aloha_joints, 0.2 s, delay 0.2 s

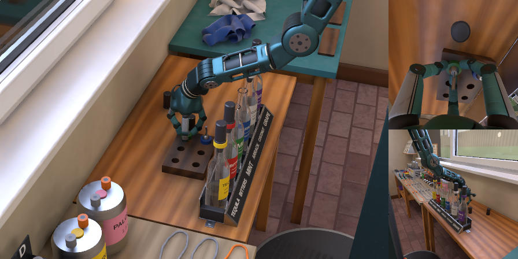R joints -18 14 51 -31 -31 -134, 470 98 41, 0 0 -100, -99 10 0, 26, tips 0 -20 151, 20 11 151, -17 10 151. Torso joints 825. Base. Camera -208 1405 1174, 36 -71 -60, -88 -46 3
[-0.319, 0.238, 0.888, -0.538, -0.535, -2.338, 0.17, 0.000, -0.020, 0.151, 0.020, 0.011, 0.151, -0.017, 0.010, 0.151, 0.825, 0.000, 0.000, 0.000]

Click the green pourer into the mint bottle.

[-0.317, 0.197, 1.031, -0.463, -0.623, -2.428, 0.07, 0.000, 0.002, 0.139, -0.010, -0.006, 0.131, 0.012, -0.007, 0.131, 0.825, 0.000, 0.000, 0.000]
